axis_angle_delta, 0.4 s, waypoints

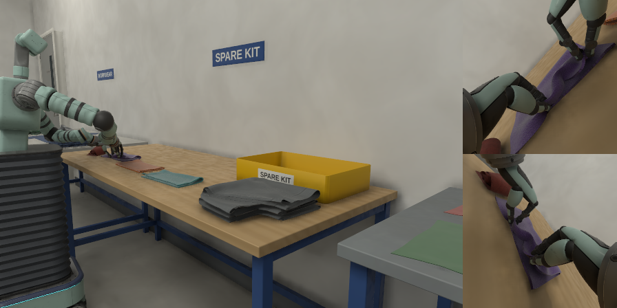R 485 18 35, 24 28 -93, 60 70 37, 0, tips 12 30 106, 18 43 106, 3 42 107. L 471 127 22, 37 2 -93, -93 -5 -37, 0, tips 13 -30 106, 16 -42 105, 5 -41 107. Base. Camera -74 -1925 349, 56 81 -16, 82 -57 0

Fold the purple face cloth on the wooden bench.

right position: 0.3 -0.7 1.0; rotation: 0.50 -0.48 -0.72 3.2; gripper: 0.0; thumb: 0.4 3.2 -1.4; index: -0.2 -1.8 -0.9; middle: 0.2 -1.2 -0.6
left position: 0.0 0.0 0.0; rotation: 0.15 -0.82 -0.56 0.8; thumb: 0.2 -2.5 -1.0; index: 0.1 1.3 -0.6; middle: -0.1 0.9 -0.5
base: 0.0 0.0 0.0
